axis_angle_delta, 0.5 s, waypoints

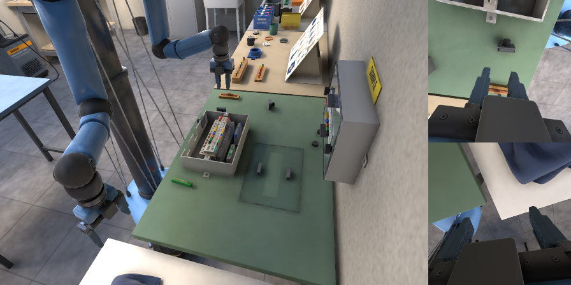R 361 -528 132, 0 0 -100, 0 -100 0, 94. L 346 207 147, 0 0 -100, -99 -16 0, 32. Base. Camera 818 -707 738, -39 64 -67, 89 45 -8

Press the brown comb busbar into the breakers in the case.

right position: 0.0 0.0 0.0
left position: -3.3 12.1 -3.1; rotation: 0.99 0.10 -0.01 0.5
base: 0.0 0.0 0.0
